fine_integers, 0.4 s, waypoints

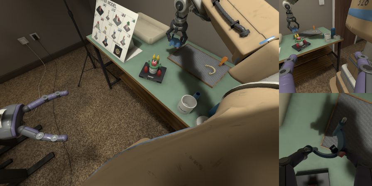R 521 -582 135, 13 -24 -96, -89 -46 0, 62, tips 0 -39 146, 0 40 146. L 315 89 241, -24 -93 -28, -96 26 -4, 126, tips 0 75 146, 0 -74 147. Base. Camera 81 -38 566, 45 -28 -84, -53 -85 0
52115,-58173,13485,25503,-15427,3522,6201,0,-3898,14574,0,3962,14636,31511,8937,24134,11669,-15758,9285,12610,0,7456,14601,0,-7408,14653,0,0,0

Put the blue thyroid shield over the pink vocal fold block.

53019,-47670,20477,19702,-19547,4415,4755,0,-2456,14306,0,1788,14255,31514,9087,24124,11679,-15738,9276,12610,0,7458,14600,0,-7410,14652,-25,1,-1
